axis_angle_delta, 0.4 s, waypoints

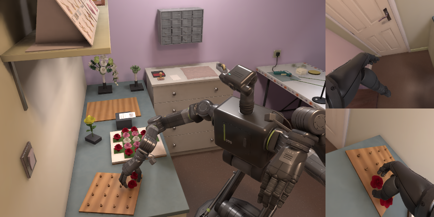R 535 -299 46, 0 0 -100, 96 -29 0, 53, tips 15 13 124, 24 80 125, 6 81 126, -10 40 66, -22 39 60. L 454 330 419, 0 0 -100, -100 0 0, 96, tips 15 12 123, 21 -106 124, 4 -106 125, -13 -107 122, -28 -104 102. Base. Camera 1027 518 973, -58 -66 -48, -75 67 -3

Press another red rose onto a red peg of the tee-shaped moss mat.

right position: 0.0 0.0 -0.6; rotation: 0.17 -0.98 -0.09 0.1; gripper: 4.6; thumb: 0.0 0.5 0.0; index: 0.0 -0.5 0.0; middle: 0.0 -0.5 0.0; ring: 0.0 0.0 0.0; little: 0.0 0.0 0.0
left position: 0.0 0.0 0.0; rotation: 0.31 -0.95 0.02 0.1
base: 0.0 0.0 0.0
